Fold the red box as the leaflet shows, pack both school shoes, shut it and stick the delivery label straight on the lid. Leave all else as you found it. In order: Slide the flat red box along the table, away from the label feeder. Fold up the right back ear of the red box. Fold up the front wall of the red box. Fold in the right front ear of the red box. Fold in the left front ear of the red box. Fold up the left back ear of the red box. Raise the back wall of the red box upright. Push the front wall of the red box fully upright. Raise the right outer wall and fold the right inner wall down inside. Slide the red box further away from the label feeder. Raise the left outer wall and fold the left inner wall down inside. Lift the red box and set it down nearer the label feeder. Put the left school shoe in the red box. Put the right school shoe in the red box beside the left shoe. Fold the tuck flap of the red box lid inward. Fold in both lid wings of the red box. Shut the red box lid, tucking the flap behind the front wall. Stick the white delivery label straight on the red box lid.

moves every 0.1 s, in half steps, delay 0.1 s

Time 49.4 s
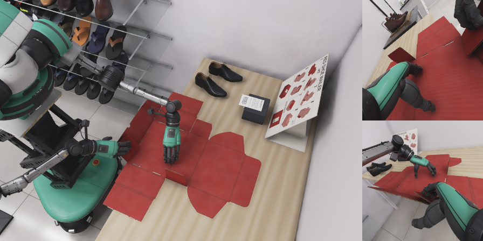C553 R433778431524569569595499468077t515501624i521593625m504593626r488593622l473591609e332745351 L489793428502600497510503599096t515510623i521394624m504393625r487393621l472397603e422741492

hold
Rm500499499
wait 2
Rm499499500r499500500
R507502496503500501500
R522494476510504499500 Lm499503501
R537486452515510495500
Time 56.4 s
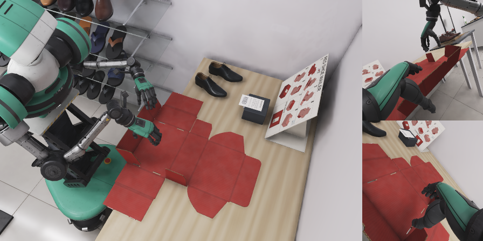C553 R468759424500600500600500494077t515501624i521593625m504592625r487593622l473591609e381756388 L459776482509582443451553569096t515512623i521394624m504394626r487393621l472397603e363763542

hold
hold
hold
hold
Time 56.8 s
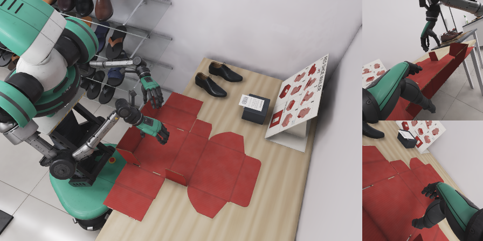C553 R473759425500600500600500494077t515501624i521593625m504592625r487593622l473591609e386756389 L464776483509582443450553569096t515512623i521394624m504394626r487393621l472397603e369763543

hold
hold
hold
hold
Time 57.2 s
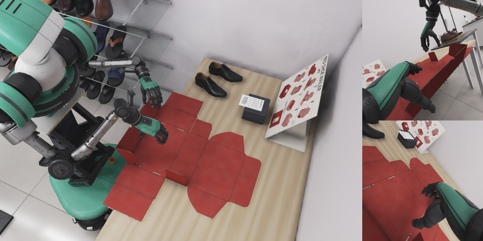C553 R473759425500600500600500494077t515501624i521593625m504592625r487593622l473591609e386756388 L464776483510582443450553569096t515512623i521394624m504394626r487393621l472397603e368763543

hold
Le499510479
Le498522448
Le499528427
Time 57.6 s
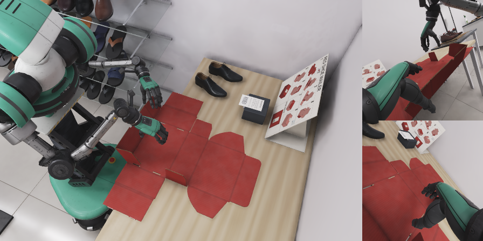C553 R472759425500600500600500494077t515501624i521593625m504592625r487593622l473591609e386756389 L463775483510582443451553569096t515512623i521394624m504394626r487393621l472397603e368763541

Le503526421
Le508522422
Le508514441
hold
